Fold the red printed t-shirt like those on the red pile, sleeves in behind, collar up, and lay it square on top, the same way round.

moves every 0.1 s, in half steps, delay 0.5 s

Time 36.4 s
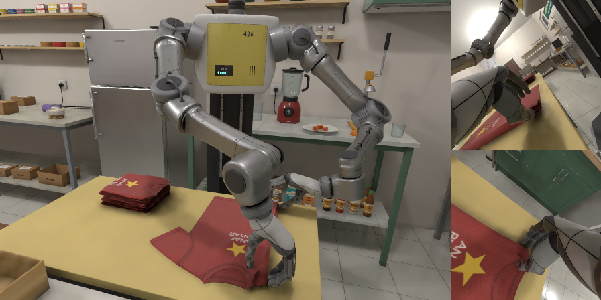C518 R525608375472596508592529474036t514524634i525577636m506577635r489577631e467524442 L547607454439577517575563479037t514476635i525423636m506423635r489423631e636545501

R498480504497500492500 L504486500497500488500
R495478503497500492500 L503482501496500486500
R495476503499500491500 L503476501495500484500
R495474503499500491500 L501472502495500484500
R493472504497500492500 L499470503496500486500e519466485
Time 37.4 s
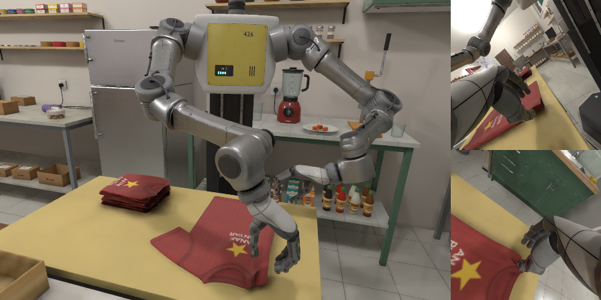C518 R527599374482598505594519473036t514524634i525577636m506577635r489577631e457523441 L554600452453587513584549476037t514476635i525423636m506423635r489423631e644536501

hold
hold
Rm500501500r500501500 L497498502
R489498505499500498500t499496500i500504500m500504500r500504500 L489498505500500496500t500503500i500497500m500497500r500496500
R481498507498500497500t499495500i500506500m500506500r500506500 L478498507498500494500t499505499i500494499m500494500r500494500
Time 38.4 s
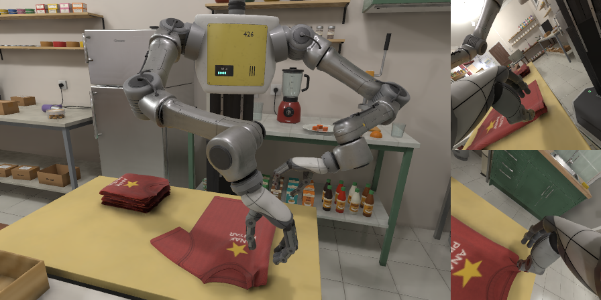C518 R525594375487599504595514473040t514523634i525579636m506579635r489580632e449523440 L553596452461591511588540475039t514477635i525422636m506422635r489421631e647529498

R465498513498500494500 L458496513497500488500
R464500514500500496500 L457496514496500486500
R464500514500500496500 L457498514496500486500
R463500512498500494500 L457498514494500487500
R464498514498500494500 L457498514494500487500
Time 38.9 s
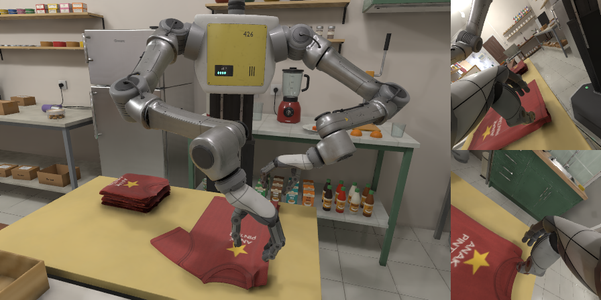C518 R519594377491600503596510473047t513519634i525583636m506583635r489583632e440525442 L544596454469595509591532474047t514480634i525417636m506417635r489417631e645530495

R462500515498500494500 L457496514496500486500
R461500513498500494500 L457496514496500486500
R462504515500500496500 L455500515494500487500
R462504515501500497500 L455504515496500491500
R460512516 L455510515497500492500
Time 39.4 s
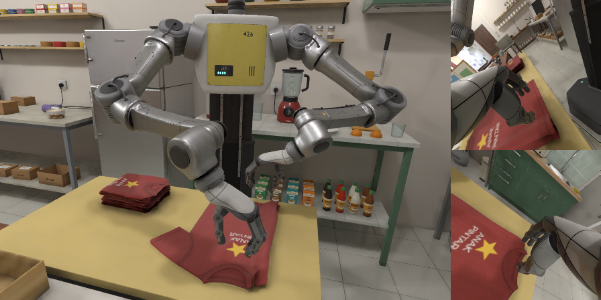C518 R509595380496600501596504472047t513519634i525583636m506583635r489583632e428527446 L534596457482598505594519473047t514481634i525417636m506417635r489417631e640533489

R460516516 L455516515498500494500
R459524517e475502513 L455520515497500495500
R460526516 L457524514498500497500
R465526513 L463526512498500497500
R474526512 L472526511497500495500
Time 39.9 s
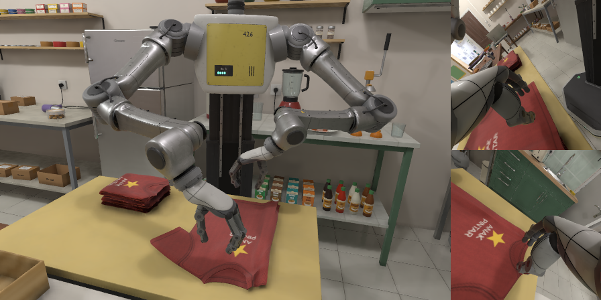C518 R499596384500600500596500472047t513519634i525583636m506583635r489583632e418529452 L522596460493600502596507473047t514481634i525417636m506417635r489417631e630539483

R482524509 L482524509
R490520506 L489520505498500497500
R495518503 L493518504
R498516504 L498518504
R499514503 L499516503
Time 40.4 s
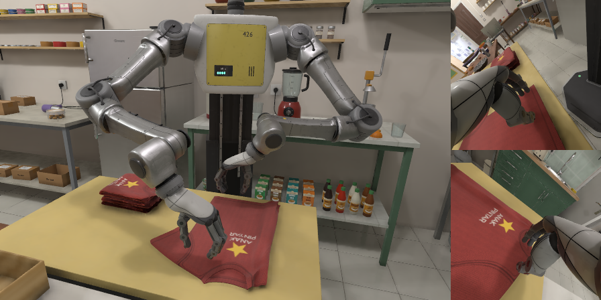C518 R489603387500600500596500472047t513519634i525583636m506583635r489583632e410530456 L511603463498600501596502472047t514481634i525417636m506417635r489417631e619548481

R499512503 L499514503
R501512502 L501512502
R501510502 L501510502
R501508502 L499510503
R499508503 L499508503
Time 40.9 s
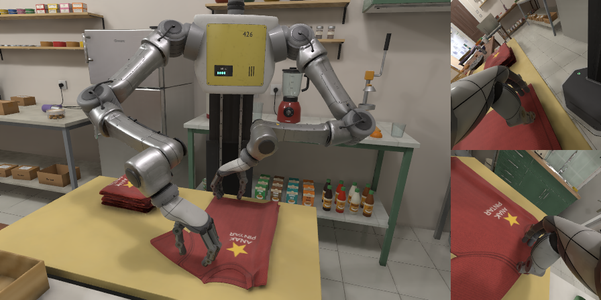C518 R487609388500600500596500472047t513519634i525583636m506583635r489583632e410533458 L509609464500600500596499472047t514481634i525417636m506417635r489417631e614551482

L501504502
hold
hold
R503500501t500502500i500498499r500499500 Li500501500
R506500501t501505500i500495500m500496500r500495500 L504502500t501496501i500505500m500504501r500504500
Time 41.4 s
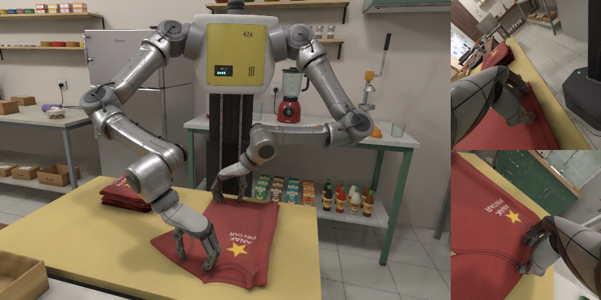C518 R487612388500600500596500472047t513519634i525583636m506583635r489583632e412534459 L509612464500600500596500472047t514481634i525418636m506417635r489417631e614552483

R506500501t501506500i500495500m500495500 L507502500r500505500
R506500501i500496500r500495500 L507504500t501496500i500506500m500505500
R506500501t501504500i500495500m500496500r500494500 L507504500t501495500i500506500m500506500r500505500
R506500501t501504500i500495500m500496500 L507504500t501495500i500506500m500506500r500505500
R507500500i500495500m500496500r500494500 L507504500i500506500m500505500
R507500500t501504500i500495500m500496500r500494500 L509504499t501496500i500506500m500505500r500505500
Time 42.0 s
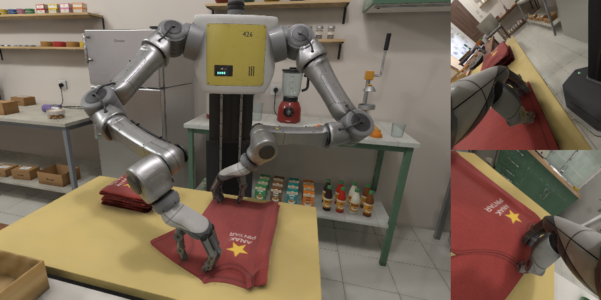C518 R487612388500600500596500472042t514521634i525580635m506580635r489580632e412534458 L509612464500600500596500472044t514479634i525420636m506419636r489419631e614552483

R506500501t501504500i500495500m500496500r500494500 L509504499t501495500i500506500m500505500r500504500
R506500501i500495500m500496500r500494500 L507504500t501495500i500506500m500505500r500505500
R507500500t501504500i500494500m500496500r500494500 L507504500t501495500i500506500m500505500r500505500
R507500500t501504500i500494500m500496500r500494500 L509504499t501495500i500506500m500505500r500504500
R506502501t501504500i500494500m500496501r500494500 L509504499t501495500i499507500m500505500r500505500
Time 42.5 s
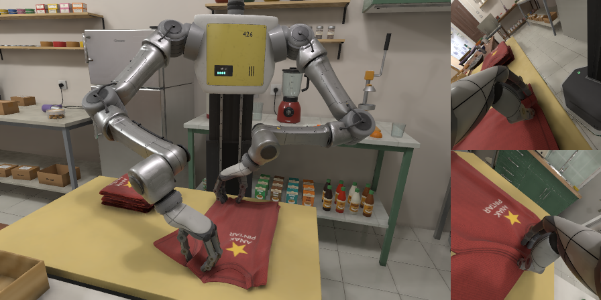C518 R489612387500600500596500472030t515527634i525573635m506574635r489572632e413535458 L510612464500600500596500472030t515473634i525428636m506427635r489426631e615552483

R506502501t501504500i500494499m500496500r500494500 L507504500t501495500i499507500m500505500r500505500
R506500501t501504500i500494499m500496500r500494500 L507504500t501495500i500507499m500505500r500505500
R506500501t501504500i500495500m500495500r500494500 L507504500t501495500i500507499m500505500r500505500
Rt501504500i500496500r500494500 Lt501495500i500506499m500505500r500505500
R501500502t501505500i500496500m500496500r500495499 Lt501494500i500506499m500505500r500505500
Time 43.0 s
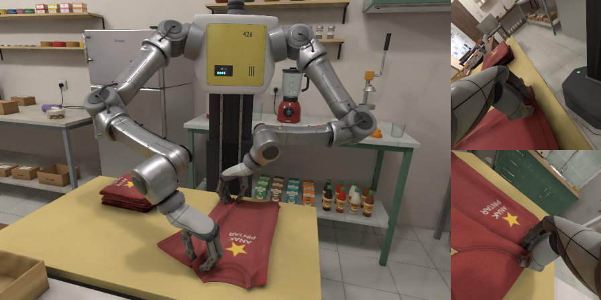C518 R490612387500600500596500472018t516532634i525565636m506567635r489563632e415535457 L511612463500600500596500472015t516467634i525436636m506435635r489434631e616551483

Rt501505500i500495500m500495500 L504504502t501493500m500506500r500505500
Rt501505500i500495500 Lt501496499m500506499r500505500
Rt501506500i499494499m500495500 Lt501497499m500507499r500505500
Rt501507500m500494500 Lt502483494i497509496m500505497
Rt501503499 Lt504470489i495515494m499508496
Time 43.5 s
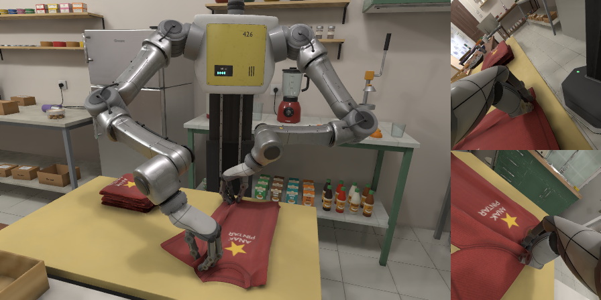C518 R492612387500600500596500472006t516537634i525558635m506560635r489553632e416535457 L512612463500600500596500472003t516462635i525445636m506441636r489441631e617551483

Rt502512497i498493498m500496498 Lt505461483i494519491m499510494
Rt503525491i496486495m499493496 Lt505462483
Rt505537484i494481491m499490494 Lt505464483
R499500503t505539482i494479490m499488494 L501502502t505464483
R499494503499500498500t505539482 L504496502t505464483
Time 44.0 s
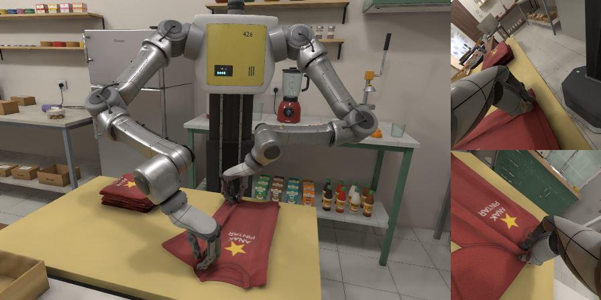C518 R492612387500600500596500472001t516539636i526555636m507556637r489551631e416535457 L512612463500600499596500472000t516461635i526447635m507445636r489448632e617550483

R501486502t505538482 L504488502501500497500t505464483
R503480501t505538482 L504482502t504465483
R504476500499500498500t505538482 L506478501499500498500t504465483
R506474501t505538482 L507476500499500498500t504470485
R507472500501500497500t505538482 L507476500500500496500t504470484
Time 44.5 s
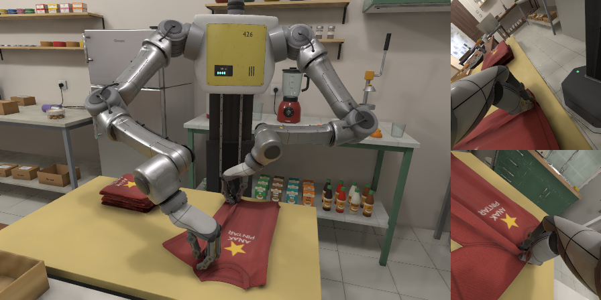C518 R492612387500600500596500472000t517539636i526553635m506556637r489551631e416535457 L513612463500600499596500472000t517459635i525447635m507445636r489448631e617550483

R509470499t505538482 L507476500t504470485
R509470499499500498500t505538482 L509476499501500497500t504469485
R512468500499500498500t505538482 L510478501500500496500t504469485
R514466500498500497500t505538482 L512478500t504469485
R515464497498500494500t505538482 L513478499498500494500t504469485
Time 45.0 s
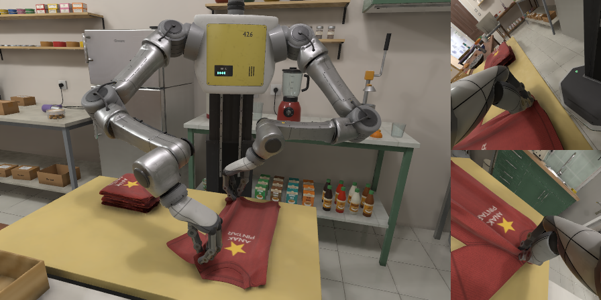C518 R493606386501600499596498472000t517540636i526553636m506556637r489551631e414533457 L514607463502600499596498472000t518453634i525448635m507446635r489449631e618548482

R519462497498500494500t505538482 L514480496497500492500t504469485
R524460497498500494500t505538482 L514480496497500492500t504469485
R527462497498500494500t505538482 L517480496497500492500t504469484
R529462498497500492500t505538482 L518482498499500491500t504469484
R531464497497500492500t505538482 L518484498499500491500t504469484
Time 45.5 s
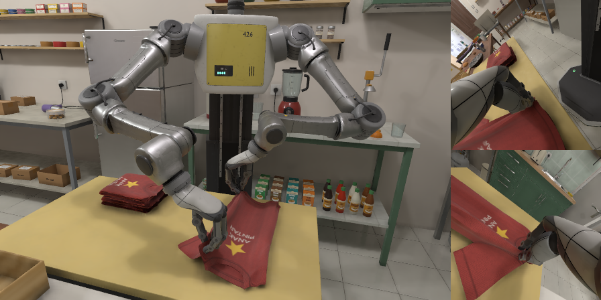C518 R496598386504600499596496472000t517540636i526553636m506556637r489551631e413531456 L517601462506600499596494473000t518453634i525447635m507446635r489449631e620545480

R532468494497500492500t505538482 L518486495496500491500t504469484
R533472496497500492500t505538482e518490484 L518490495496500491500t504469484
R533476496497500492500t505538482e519492485 L517492496497500492500t504469484
R531478497497500492500t505538482e521500489 L513492499497500492500t504469484
R531480497497500492500t505538482 L513492499499500491500t504469484
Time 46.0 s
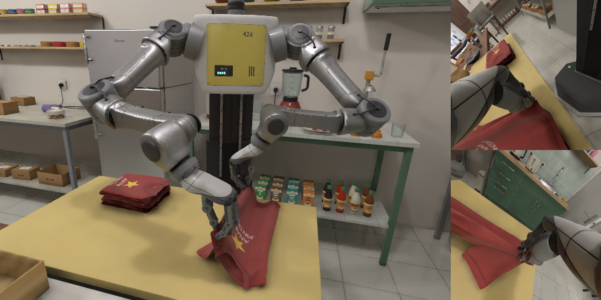C518 R503588384510599497595489472000t517540636i526553636m506556637r489551631e413529454 L522596461513599497595486473000t518453634i526447635m507446635r489449631e622541477

R531482497497500492500t505538482 L513494499499500491500t504469484
R531486497498500494500t505538482 L513496499497500492500t504469484
R529488498498500494500t505538482 L512496500497500492500t504469484
R528488499498500494500t505538482 L512496500497500492500t504469484
R526490500498500494500t505538482 L509498499498500494500t504469484
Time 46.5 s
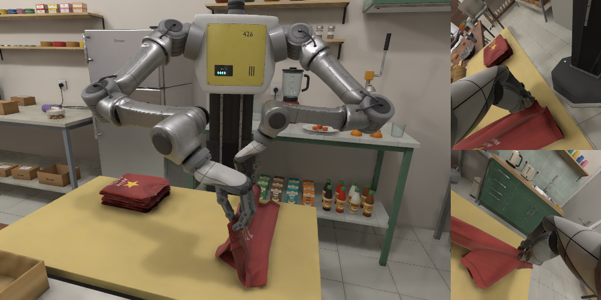C518 R512582382517598495595482473000t517540636i526553636m506556637r489551631e417528451 L526593459521598494594478473000t518453634i526447635m507446635r489449631e623538474

R523494499497500495500t505538482 L507498500498500494500t504469484
R516496499498500497500t505538482 L506498501t504469484
Rt505538482 Lt504469484
Rt505538482 Lt504469484
Rt505538482 Lt504469484
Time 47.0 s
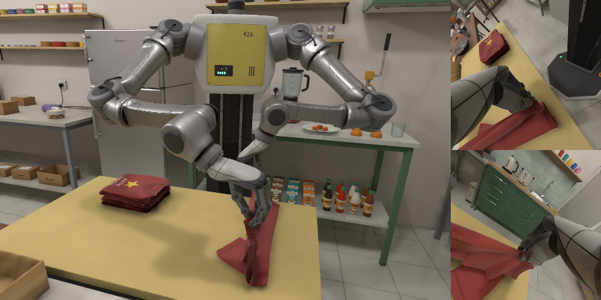C518 R520579380523597494593476473000t517540636i526553636m506556637r489551631e422529450 L530592458528596492592471474000t518453634i526447635m507446635r489449631e623536472

Rt505538482 Lt504469484
Rt505538482 Lt504469484
Rt505538482 Lt504469484
R501498502t505538482 L501500502t504469484
Rt505538482 Lt504469484
R501498502t505538482 Lt504469484
Rt505538482 Lt504469484
Rt505538482 Lt504469484
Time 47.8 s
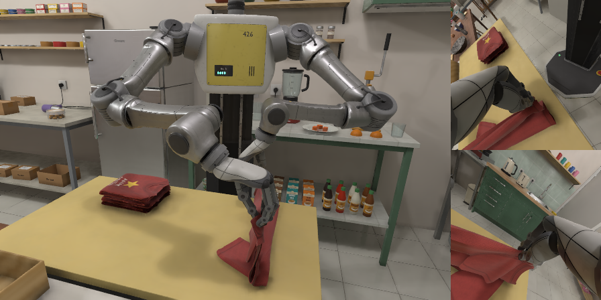C518 R523578380525597493593474473000t517540636i526553636m506556637r489551631e424530449 L531592458530595492591469474000t518453634i526447635m507446635r489449631e623535472

Rt505538482 Lt504469484
R507494503499500498500t505538482 L501496502499500498500t504469484
R512488504t505538482 L503496501500500496500t504469484
R516486502500500496500t505538482 L503496501498500494500t504469484
R516486502498500494500t505538482 L503496501t504469484
R516486502t505538482 L503496501498500494500t504469484
R514488503498500497500t505538482 L504496502498500494500t504469484
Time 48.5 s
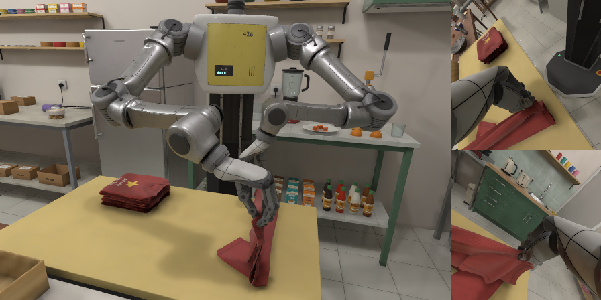C518 R524578380525597493593474473000t517540636i526553636m506556637r489551631e425530449 L531592458530595492591469474000t518453634i526447635m507446635r489449631e623535472

R511490502498500494500t505538482 L501496502498500494500t504469484
R511492502497500492500t505538482 L499498503497500492500t504469484
R507496503498500494500t505538482 L499500503496500491500t504469484
R502500503498500494500t505538482 L499502503496500491500t504469484
R498504504498500494500t505538482 L497504502498500489500t504469484
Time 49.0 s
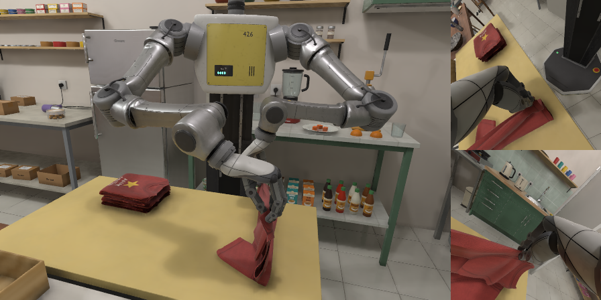C518 R528575380528596492592471474000t517540636i526553636m506556637r489551631e426530449 L533592457535593490590464475000t518453634i526447635m507446635r489449631e622535470

R495510503498500494500t505538482 L495508503498500489500t504469484
R494514502498500494500t505538482 L495512503497500488500t504469484
R494516502498500494500t505538482 L497514502495500489500t504469484
R492516503498500494500t505538482 L495514503495502489500t504469484
R489516505497500495500t505538482 L495512503497500488500t504469484
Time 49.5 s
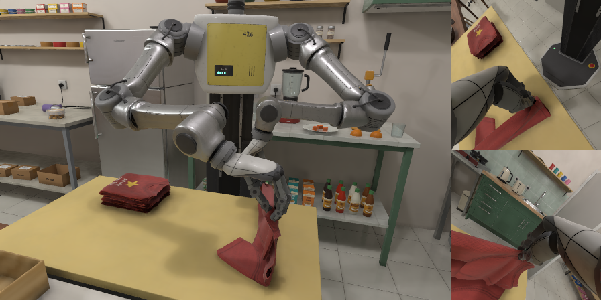C518 R530574380534594490590465474000t517540636i526554636m506556637r489551631e427531450 L533592457542590488587457476000t518453634i526447635m507446635r489449631e619535468

R483514504497500495500t505538482 L493512504498500489500t504470484
R477514505500500496500t505538482 L492512505496500491500t504470485
R471514507500500496500t505538482 L492512505496500491500t504470485
R467514507t505538482 L489512505496500491500t504470485m499510495
R464514507500500496500t505537482 L489510505496500491500t504470485
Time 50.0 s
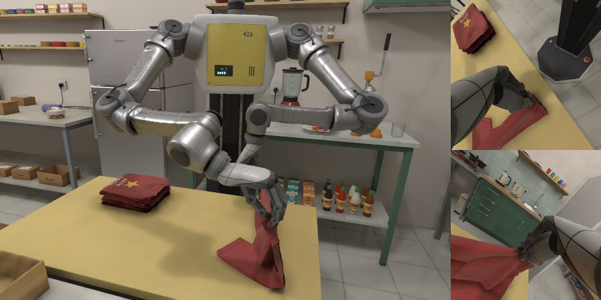C518 R529579380539591489588459475000t517540636i526554636m506556637r489551631e426535452 L532595457551585485581447477000t518453634i526447635m507446635r489449631e613536466

R462514508t505537482 L489512505498500489500t504470485
R465516508498500497500t505537482 L487512506498500489500t504470484
R467518507498500497500t505537483 L487510506496500491500t504469484
R469520508t505537483 L487510506t504469484
R471520507501498497500t505537483 L489512505500500496500t504469484
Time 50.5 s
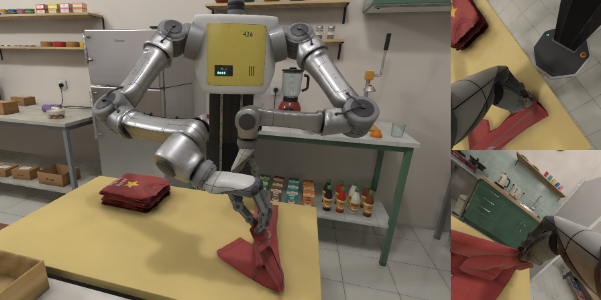C518 R522583381542590488586456475000t517540635i526554636m506555636r489551631e422537456 L530599458559579483576439479000t518453634i526447635m507446635r489449631e606539464

R474522507t505537482 L490512506500500496500t504470484
R474524507499500498500t505537482 L488510508t504470484
R475526506499500498500t505537483 L487510509499500498500t504470484
R477526508t505537483 L487508509t504469484
R477524508499500498500t505537483 L487508506499500498500t504469484
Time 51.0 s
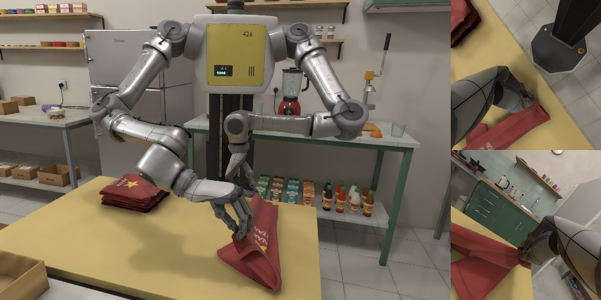C518 R512588382545588487585453476000t517540635i526554636m506555636r489551631e417540461 L527602459565574482571433480000t518453634i526447635m507446636r489449631e598541462

R478522507t505537482 L487508506498502497500t504470484
R481520507t505537482 L487508506t504470484
R481518507502500499500t505537483 L487506506499500498500t504470484
R481516507t505537483 L487506506t504469484
R483516506t505537483e498500504 L490504506t504469485
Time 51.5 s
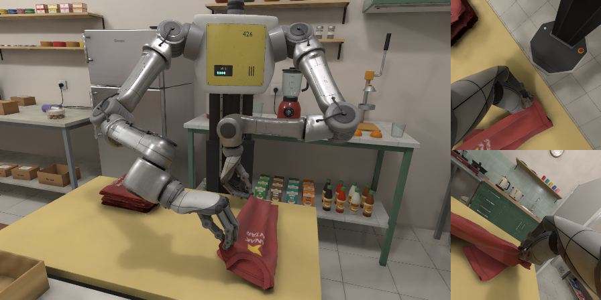C518 R505596383547587487584451476000t517540635i526554636m506555636r489551631e415544465 L524605460567572481569431480000t518453634i526447635m507446636r489449631e593543462

R483514506t505537483 L490504506t504470485
R484512505t505537483 L489504505t504469484
R485512507t505537482 L489504505t504469484
R487512506t505537482 L489502505t504469484
R487512506t505537482 L490502506t504469484
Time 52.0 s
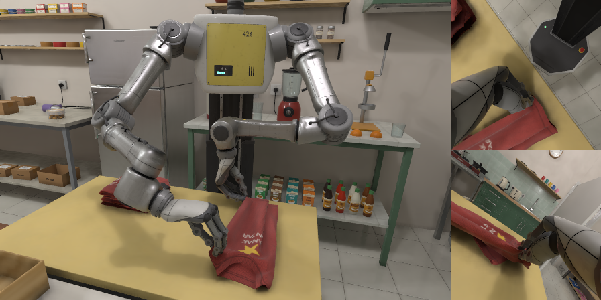C518 R500601385548587487583450476000t517540635i526554636m506555636r489551631e414547469 L520607461568570480568429481000t518453634i526447635m507446636r489449631e588545462

R489510505t505537483 L490502506t504469484
R489508505t505537483 L490502506t504469484
R492506505t505537483 L491502504t504469484
R492506505t505537482 L492502503t504469484
R493506504t505537482 L493500504t504469484
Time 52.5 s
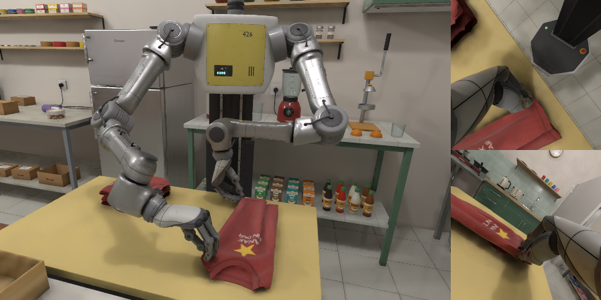C518 R495605386548587487583450476000t517540635i526554636m506555636r489551631e413547470 L517608462568570480568429481000t518453634i526447635m507446636r489449631e585546462

R493506504t505537482 L493500504t504469484
R495504503t505537483 L493500504t504469484
R497500502t505537483 Lt504469484
R499498503t505537483 Lt504469484
Rt505537482 Lt504469484
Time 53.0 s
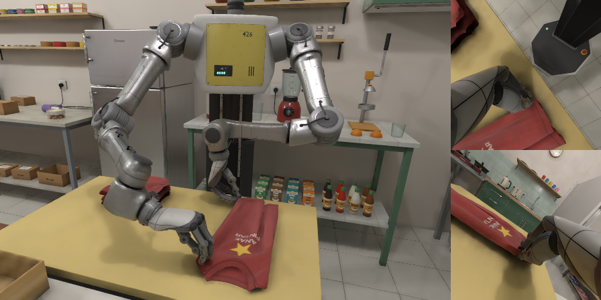C518 R492608387548587487583450476000t517540635i526554636m506555636r489551631e413548472 L514609463568570481568429481000t518453634i526447635m507446636r489449631e582547463

Rt505537482 Lt504469484
Rt505537482 Lt504469484
Rt505537483 Lt504469484
R503496501497500499500t505537483 Lt504469484
Rt505537483 L504498502t504469484
R504498502500500500500t505537482 Lt504469484
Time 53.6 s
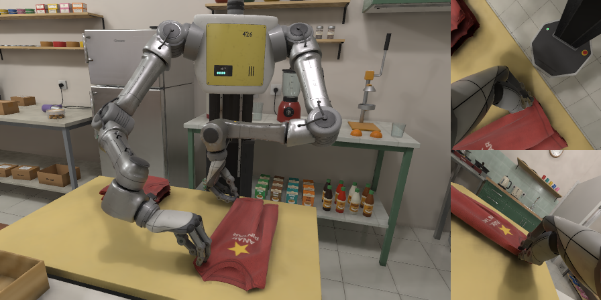C518 R491609387548587487583450476000t517540635i526554636m506555636r489551631e413549472 L513609463568570480568429481000t518453634i526447635m507446636r489449631e580547463

Rt505537482 Lt504469484
Rt505537482 Lt504469484
Rt505537483 Lt504469484
Rt505537483 Lt504469484
Rt505537483 Lt504469484
Rt505537482 L499498503t504469484
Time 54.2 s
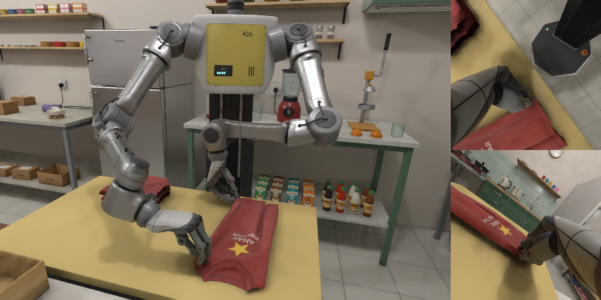C518 R491609387548587487583450476000t517540635i526554636m506555636r489551631e413549472 L513609463568570480568429481000t518453634i526447635m507446636r489449631e581547463

Rt505537482 L498498504t504469484
R499498503t505537482 L495498503501500502500t504469484
R498498504t505537483 L493500504t504469484
Rt505537483 L492500505t504469484
R499498503t505537483 L492498505499500503500t504469484
R498498504t505537482 L492498505t504469484
Rt505537482 L492498505t504469484
R499498503t505537482 L490498506501500502500t504469484
R499498503t505537483 L490498506t504469484
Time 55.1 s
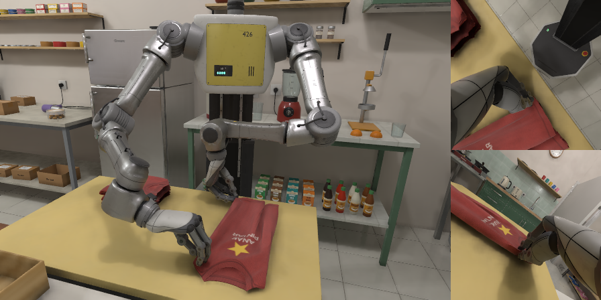C518 R491609387548587487583450476000t517540635i526554636m506555636r489551631e413549472 L511609464568571481568430480000t518453634i526447635m507446636r489449631e580547463

R498498504t505537483 L492498505t504469484
Rt505537483 L493498504499500503500t504469484
R500498504t505537482 L493498504t504469484
R500498504t505537482 L495498503t504469484
Rt505537482 L498498504t504469484
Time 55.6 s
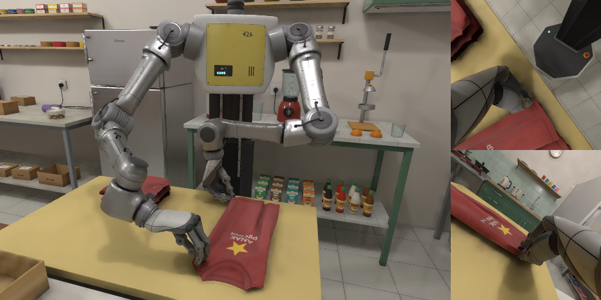C518 R490609387548587487583450476000t517540635i526554636m506555636r489551631e412549473 L509609465567572481569431480000t518453634i526447635m507447636r489449631e578548463

Rt505537483 Lt504469484
Rt505537483 Lt504469484
Rt505537483 L501500502t504469484
Rt505537482 Lt504469484
Rt505537482 Lt504469484
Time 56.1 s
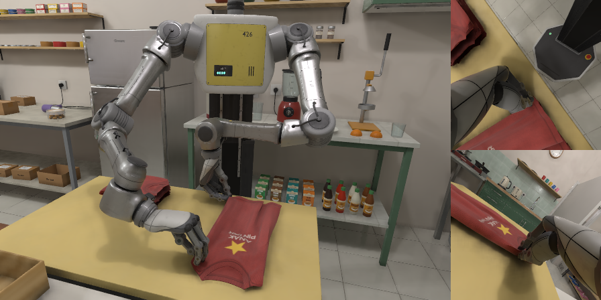C518 R489609388548587487583450476000t517540635i526554636m506555636r489551631e412549473 L506609465566573481570432480000t518453634i526447635m507447636r489449631e576548463

Rt505536484i494481491m500490494r500501501 Lt503471485i494518491m498508495r500499500
R503496501t502521491i497495498m500500497r500509501 Lt501486493i498507497m499499498r500492501
Rt499498498i500513501m500515501r500514501 Lt498509499i499489500m499490499r500478502
R504496502t497484499i501519500m500519499r500526502 L503496501t496523501i499482500m501472504r500478500
R504496502t497480500i499519499r500518500 Li499482500m500478502r500486499
Ri499514498m500510499 Lt497516501i499485500m500487500r500492499
R501494502t499495500i499506499r500502498 L502498503m500493500
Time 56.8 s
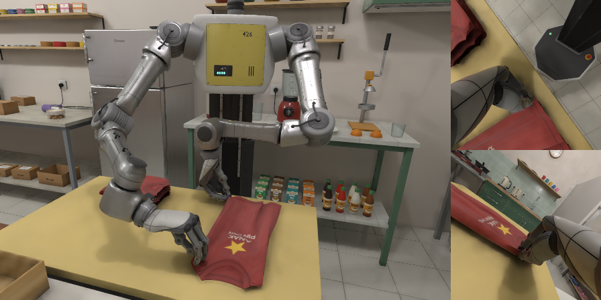C518 R489609388548587487583450476000t517541635i526554636m507555636r489552631e412549473 L506609465566573481570432480000t518451634i527446636m506447635r489448631e576548464

Ri500501500m500502500r500501499 L502498503m500493501
R501494502 L501496502m500493501
R502494503 Lm500493501
R502494503 L502496503m500493501
R501494502 L502496503
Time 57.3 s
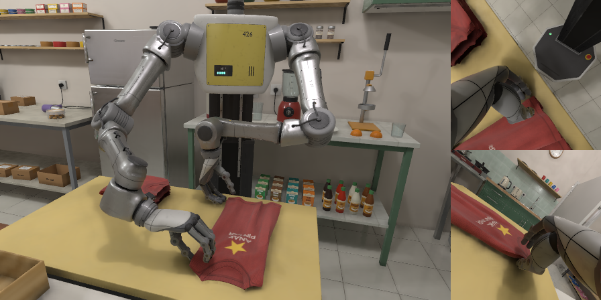C518 R490609387548587487583450476036t514524634i525576635m507576635r489577632e412549473 L506609465566573481570432480030t515473634i525425636m506428634r489424632e576548463

L501496502
R497494502 L497496502501500502500
R492492505499500503500 L492494505502500503500m500498501
R485492507 L487492509m500500501
R481492507501500502500 L484490508500500504500m500503500
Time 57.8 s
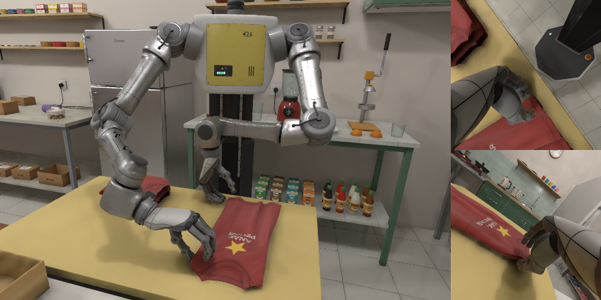C518 R490608388548587487583450476036t514524634i525577635m507577635r489577631e411549473 L506608465566573481570432480036t514475634i525423635m506422635r489422632e576548463

R479492509502500503500 L481488507m500504499
R481492507 L484488505500500504500
R484490508500502504500 L489488505502500506500
R488488508502502506500e482484497 L495486503503500508500m500501500
R493486507504504509500e478476492 L498484501502500511500
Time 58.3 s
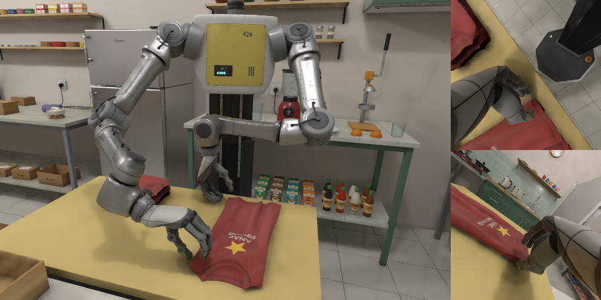C518 R487607388547587486584451476036t514524634i525577635m507577635r489577631e409548474 L504607466564574482571433479038t514475634i525423635m506419636r489422632e575548463

R495482508503506512500 L502482499504502514500
R495478508504506514500 L503478501505502516500
R495476508506506513500 L503476501504502514500
R498472508506508513500 L503476498504502514500
R498470508503508512500 L502474496505502516500
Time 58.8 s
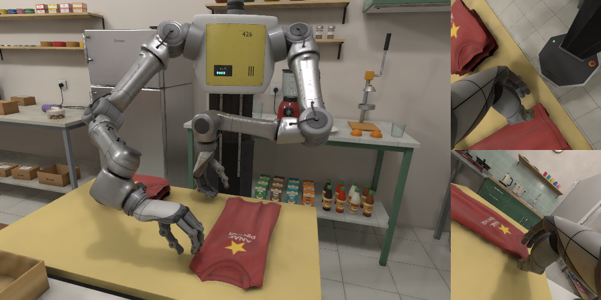C518 R482605390543589487586455474036t514524634i525577635m507577635r489577631e404545475 L500604467560578483575438478036t514475634i525423635m506423635r489422632e574548463

R498466508503506512500 L504470495505502516500
R501464509504506514500e485472488 L506468494503500515500
R503464508504508514500e489472486 L506468494504500514500
R502468506503506512500e494482490 L504472495504502514500
R500480504e498492494 L504484495
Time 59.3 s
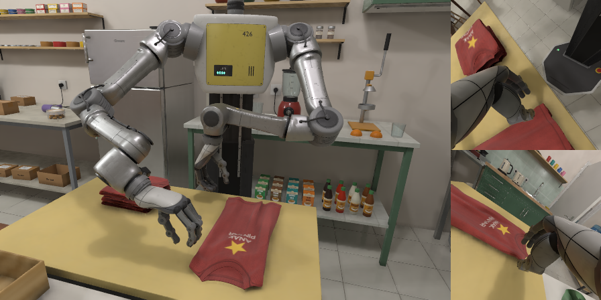C518 R480599391531595489588467466036t514524634i525577635m507577635r489577631e397538474 L499598466548586485582450474036t514475634i525423635m506423635r489422632e581547463

R502492503501502502500
hold
hold
R503498505500504500500t500498500i500502500m500502500r500502500 L507498496501504502500t499503500i500497500m500497500r500498500
R506498510501508502500t499495500i500506500m500506500r500506500 L514498489502510503500t499506500i500494500m500494500r500494500
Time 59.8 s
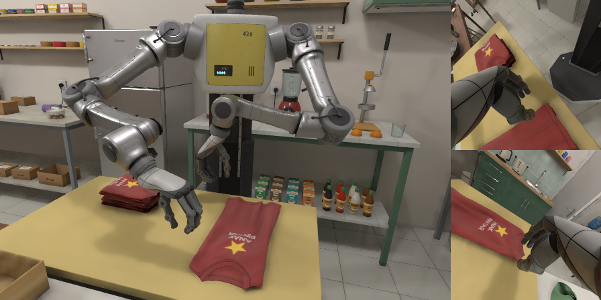C518 R479591393519598491589479461036t514524634i525577635m507577635r489577631e392531472 L500591465536593488588462472036t514475634i525423635m506423635r489422632e588545463

R509498513502512503500t499491500i500509500m500509500r500509500 L520498483504514502500t498509500i500491500m500491500r500491500
R510498512501514502500t498490500i500510500m500510500r500510500 L520498483505514504500t498510500i500491500m500491500r500491499
R510500512501514502500 L521498481505516504500t499507500
R509498513501516502500r500503500 L522500479503518505500
R510498515502518503500 L524500478503518505500r500499500
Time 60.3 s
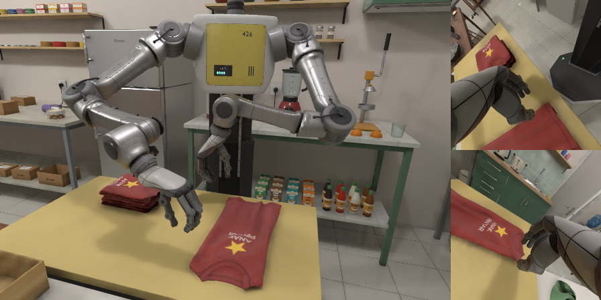C518 R479591393519598492588479458038t514524634i525578635m507578635r489578631e392531472 L500591463535593488588463469038t514476634i525422636m506422635r489421632e589545462

R511498517504518502500 L525498477505518504500
R513498516503520501500 L524498475505520504500
R513500516502520503500 L524498475505522504500
R514500517502520503500 L523498473505522504500
R512500519502522503500 L525498472506522506500
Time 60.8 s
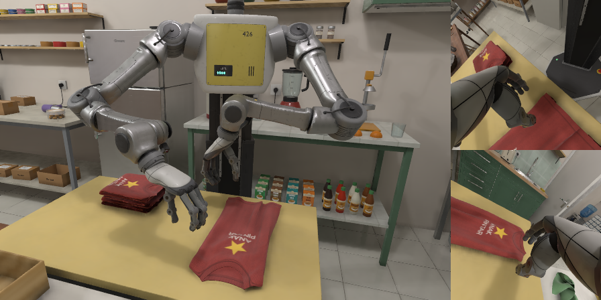C518 R481591396516598491582482446059t512513634i525588635m507589635r489589631e393537477 L505591457530595486583468455059t512487634i525412636m506412635r489411631e595540460

R514498517502522503500 L525500472506522506500
R514498517502522503500 L527500471506524506500
R515500519502522503500 L525500469506524506500
R515500519503524505500 L524498470506526506500
R515500519503524505500 L524500470505526504500
